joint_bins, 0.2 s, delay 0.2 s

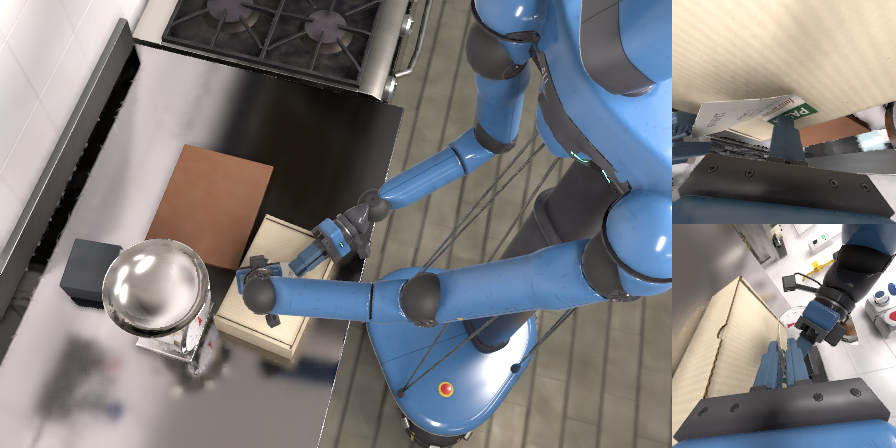R joints -8 -23 102 91 -11 14, 485 -117 1015, 93 32 -18, 26 -23 94, 12. L joints -26 39 45 35 -76 -81, 563 -161 983, -11 -57 -82, 98 -19 0, 0. Torso joints 834. Base. Camera 671 422 2469, -19 -38 -90, -94 35 5

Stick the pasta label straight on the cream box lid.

131 121 133 132 125 123 33 128 127 129 128 128 128 0 128 128 128 128
